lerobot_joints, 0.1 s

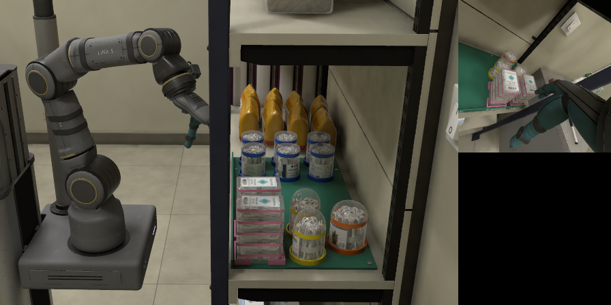R joints 11 -22 -17 98 -17 67 17, 335 -206 178, 2 0 -100, 71 -70 1, 81, tips 13 -11 103, 18 89 104, 3 89 105. Torso joints 399. Base. Camera 399 -1247 631, -2 92 -40, 100 2 0
{"j1.pos": 11.4, "j2.pos": -22.3, "j3.pos": -16.8, "j4.pos": 98.4, "j5.pos": -16.7, "j6.pos": 66.6, "j7.pos": 17.1, "grip.pos": 100, "thumb_x.pos": 13.1, "thumb_y.pos": -10.9, "thumb_z.pos": 103.1, "index_x.pos": 17.8, "index_y.pos": 89.4, "index_z.pos": 104.1, "middle_x.pos": 3.0, "middle_y.pos": 89.4, "middle_z.pos": 105.2, "t1.pos": 398.9, "forward.pos": 0.0, "left.pos": 0.0, "turn_left.pos": 0.0}

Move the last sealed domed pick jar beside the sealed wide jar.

{"j1.pos": 11.5, "j2.pos": -22.7, "j3.pos": -17.3, "j4.pos": 97.9, "j5.pos": -16.5, "j6.pos": 68.0, "j7.pos": 16.1, "grip.pos": 100, "thumb_x.pos": 13.3, "thumb_y.pos": -10.4, "thumb_z.pos": 103.7, "index_x.pos": 17.7, "index_y.pos": 89.5, "index_z.pos": 104.5, "middle_x.pos": 3.1, "middle_y.pos": 89.6, "middle_z.pos": 105.1, "t1.pos": 398.9, "forward.pos": 0.0, "left.pos": 0.0, "turn_left.pos": 0.0}
